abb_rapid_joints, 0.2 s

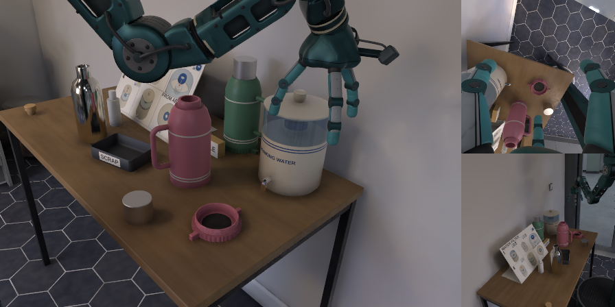R joints 45 32 94 20 -92 149, 453 -335 308, -4 -4 -100, -99 14 3, 148, tips 0 -84 153, 73 42 153, -73 42 153. Torso joints 814. Base. Camera -75 -696 571, 58 65 -48, 76 -65 4
MoveAbsJ [45.4,31.9,93.6,20.4,-92.2,148.7], vmax, fine, tool0;
g_MoveTo 147.8;
Set_thumb [0.0,-84.2,152.5];
Set_index [72.7,42.0,152.6];
Set_middle [-72.7,42.0,152.6];
Set_torso [814.0];
Set_base [0.0,0.0,0.0];

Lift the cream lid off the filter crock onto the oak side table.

MoveAbsJ [45.5,30.8,95.5,21.2,-91.6,152.1], vmax, fine, tool0;
